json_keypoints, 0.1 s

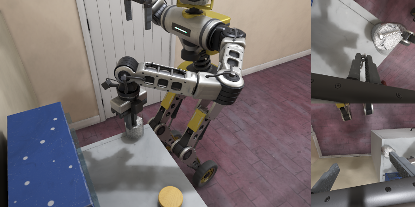R 341 17 378, 0 0 -100, 0 100 0, 110. L 515 213 122, 1 0 -100, -99 -16 -1, 11. Camera 786 701 654, -48 -62 -63, -79 61 0
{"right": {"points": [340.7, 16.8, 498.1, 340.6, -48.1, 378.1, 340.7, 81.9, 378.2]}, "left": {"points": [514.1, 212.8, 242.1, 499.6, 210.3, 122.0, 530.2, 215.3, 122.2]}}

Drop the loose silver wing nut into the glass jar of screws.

{"right": {"points": [340.8, 16.8, 497.9, 340.8, -48.1, 377.9, 340.8, 81.9, 378.0]}, "left": {"points": [488.6, 177.1, 257.2, 474.4, 174.7, 137.2, 502.3, 178.6, 137.1]}}
